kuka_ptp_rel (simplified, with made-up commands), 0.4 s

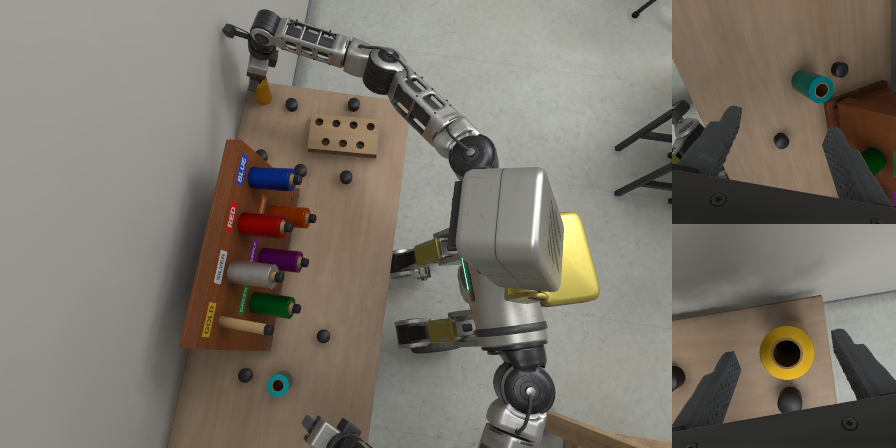R joints 66 63 -50 43 72 -78 -11, 508 -629 131, 29 -7 -95, -23 -97 0, 78. L joints 81 64 -54 116 88 -102 97, 425 268 283, 29 -9 -95, 69 -67 28, 70. Torso joints 407. Base. Camera 373 81 1228, -3 -23 -97, -99 13 0

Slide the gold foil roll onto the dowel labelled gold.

R: PTP_REL {A1 -5.78, A2 -2.63, A3 0.93, A4 -4.17, A5 1.26, A6 6.54, A7 -2.26}
L: PTP_REL {A1 -0.02, A2 0.08, A3 0.03, A4 0.06, A5 0.03, A6 0.03, A7 -0.01}
